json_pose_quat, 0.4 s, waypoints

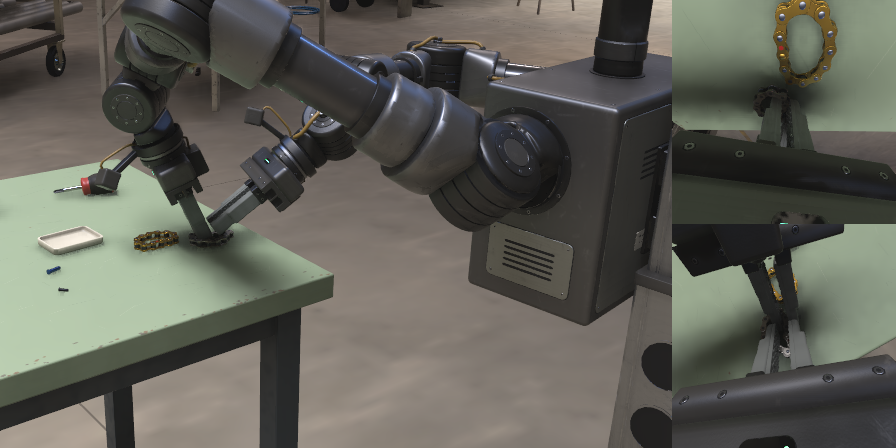R 456 321 26, 36 71 -60, 89 -45 0, 13. L 470 342 17, -17 -35 -92, 89 -45 1, 8. Camera -474 1112 503, 62 -69 -37, -73 -68 4
{"right": {"position": [0.456, 0.321, 0.026], "rotation": [0.236, -0.763, -0.468, -0.379], "gripper": 0.013}, "left": {"position": [0.470, 0.342, 0.017], "rotation": [0.109, 0.836, 0.512, -0.167], "gripper": 0.008}}

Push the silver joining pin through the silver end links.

{"right": {"position": [0.456, 0.321, 0.033], "rotation": [0.240, -0.760, -0.471, -0.378], "gripper": 0.003}, "left": {"rotation": [0.106, 0.834, 0.514, -0.171], "gripper": 0.005}}
